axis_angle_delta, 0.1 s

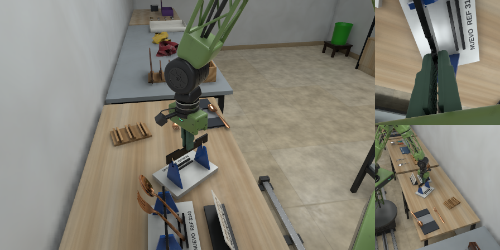R 639 152 115, 0 1 -100, 99 -11 0, 5. Base. Camera 247 581 582, 56 -62 -55, -74 -67 -1

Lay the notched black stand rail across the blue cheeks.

position: -0.2 0.1 -0.1; gripper: 0.0
base: 0.0 0.0 0.0
